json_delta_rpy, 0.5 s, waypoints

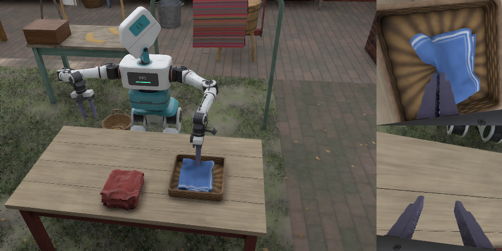R 403 -285 972, 10 15 -98, 0 99 15, 60. L 639 422 881, 25 0 -97, 97 1 25, 3. Base. Camera 1912 596 2106, -79 -14 -60, -15 99 -3

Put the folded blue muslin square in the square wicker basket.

{"right": {"position": {"x": -0.1, "y": 0.0, "z": 0.0}}, "left": {"position": {"x": -18.6, "y": -0.5, "z": -26.7}, "rotation": {"roll": -0.2, "pitch": 2.8, "yaw": 0.0}, "grip": 0.00}, "base": {"forward": 0.1, "left": 0.0, "turn_left": 0.0}}
